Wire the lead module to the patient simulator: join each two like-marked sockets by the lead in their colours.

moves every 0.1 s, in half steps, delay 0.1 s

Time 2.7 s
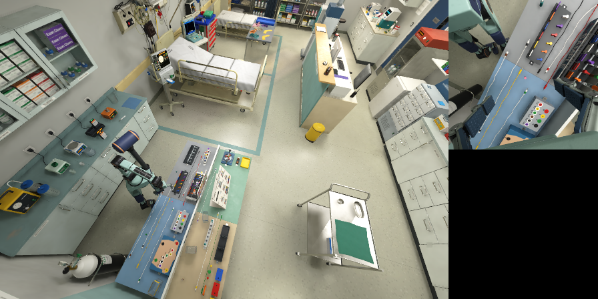C557 R367906380500600500588500548138e289807409

hold
R500496500
R500492500500498500460
R500486500499494504460
R500480500500490506460
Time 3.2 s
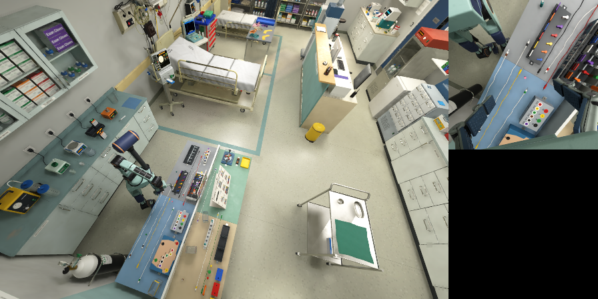C557 R367905380500600500587500549131e289807410

R502480501500482508460
R504486501499476512460
R507498504498470516460
R511514505498468516460
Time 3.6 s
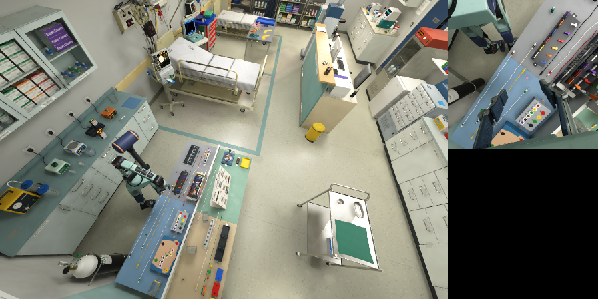C557 R367901380492600499578507562076e292807409

R513524506498466516460
R513530506497466518474
R515534506499468518500
R515534506500468516500
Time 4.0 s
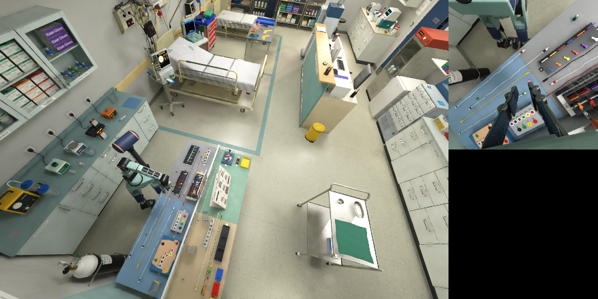C557 R370908381478597493556518581028e304812405

R513534506498466516500
R515534506498466516500
R515534506498466516500
R515534506498466516500
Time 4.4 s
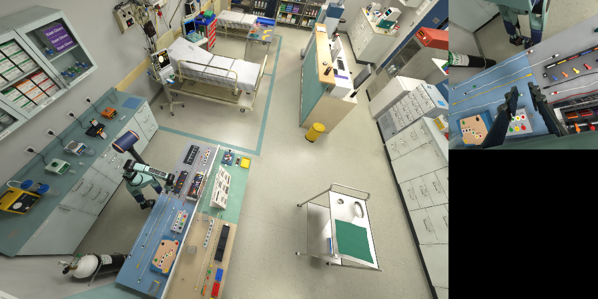C557 R373915382470594486533524591028e312815404

R515534506498466516500
R517534507498466516500
R515532506498468516500
R515532506500466516500
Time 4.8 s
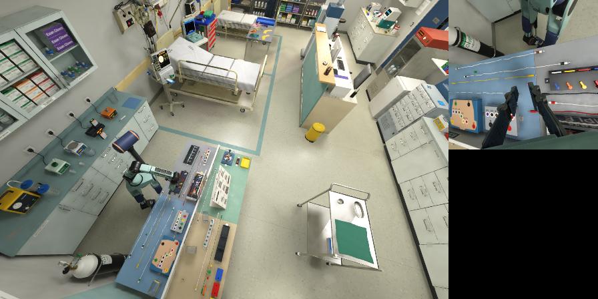C557 R376922384463590476506528596028e322821404

R515534506498466516500
R515536506497466518500
R515534506497466518500
R515534504498466516500
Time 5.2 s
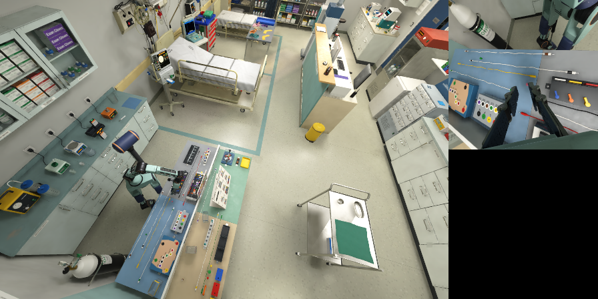C557 R380930385459583463473528592028e332829406

R515532506498466514500
R517534507500466516500
R517534507498468516500
R515534504498468516500
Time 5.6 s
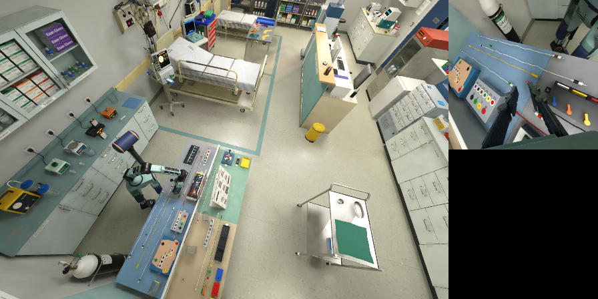C557 R384938387460578451448524582028e339835409

R515532506498466516500
R515532506498466516500
R515534506500466516500
R517536507500466516500
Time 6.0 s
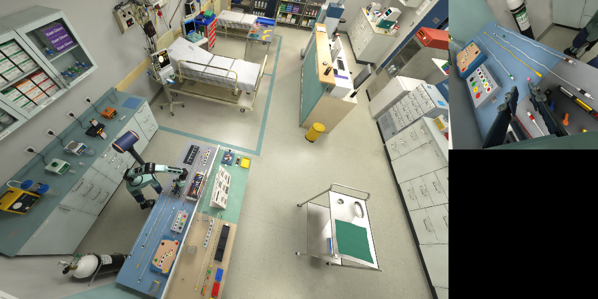C557 R386944388463572442428518567028e343840412

R515534506498466516500
R513534506498466516500
R510534503498468516500
R506536502498470514500
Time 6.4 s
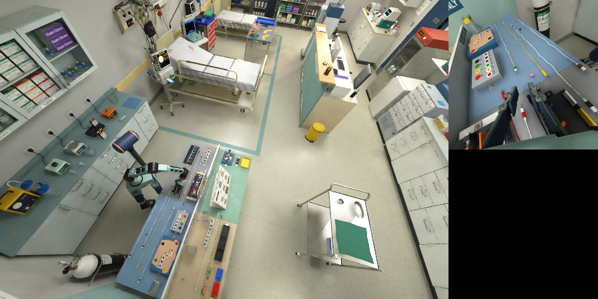C557 R390953389471567431410507544028e348847416

R504532501499476510500
R502530501499480510500
R502522501500486506500
R500516500
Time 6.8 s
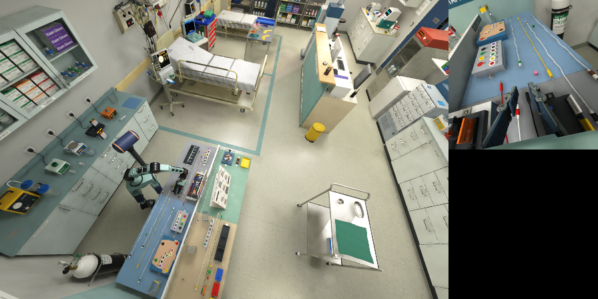C557 R390960389478564427404500529028e350850418

R498508499500498500500
hold
hold
R500502500500500500490
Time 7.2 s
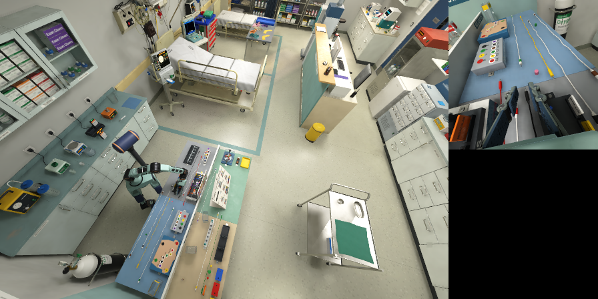C557 R390961389478564426404500529028e350850418

R500510500
R501520502
R500532506
R498540506500498500500
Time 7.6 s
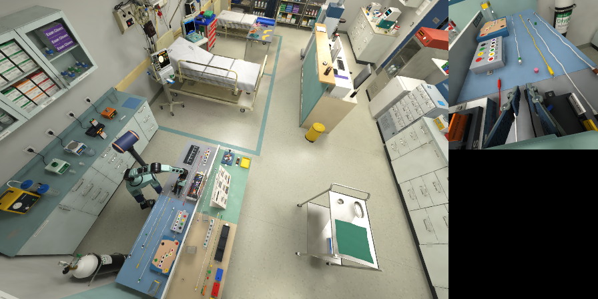C557 R390964389478564426404500529018e351852418

R499538504
R499532502
R499526502
R499518502
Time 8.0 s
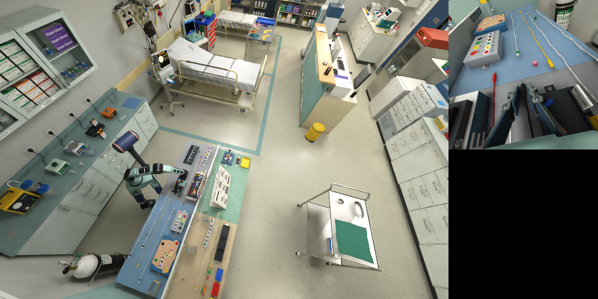C557 R390971390478564426404500528018e354857420

R501518502502500499482
hold
hold
hold
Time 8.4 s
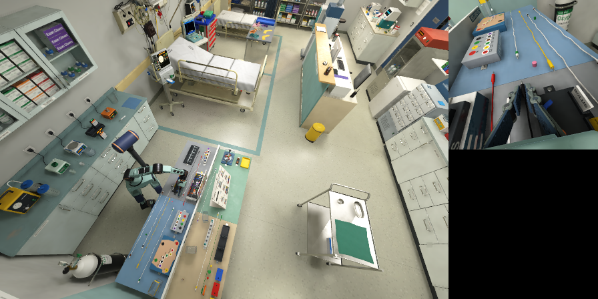C557 R389971390478564426404499528011e354858419

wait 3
R507514506
hold
hold
R507510506
R507504506
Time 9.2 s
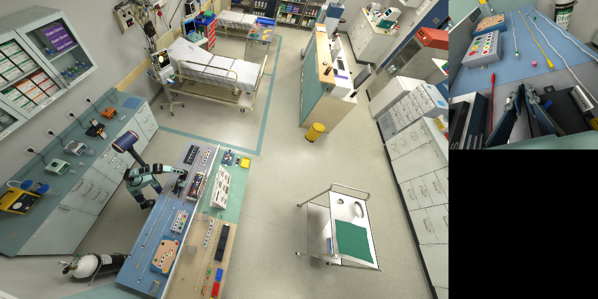C557 R389971390478564426404500528010e354858419

R508488508
R507472506
R498456491
R491450473
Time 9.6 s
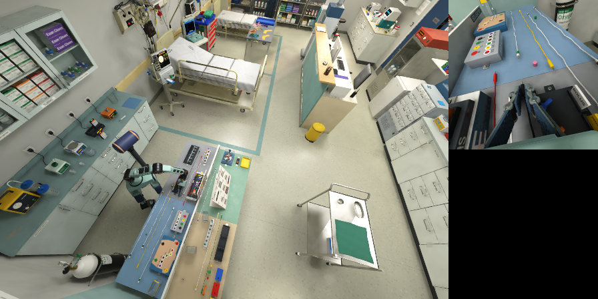C557 R390969391479564426404500528010e353856420

R484454452
R479460434
R475468416
R472474405499500502500
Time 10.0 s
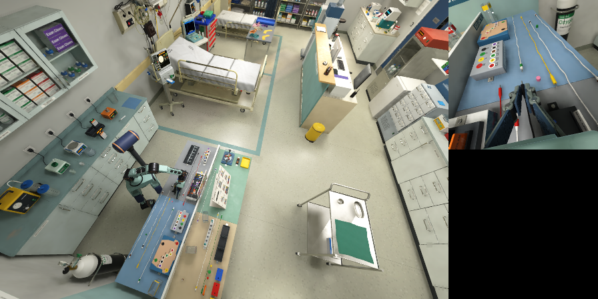C557 R387959381479565427404500528010e348846414

R469476400
R467476400
R467478400
R469478400
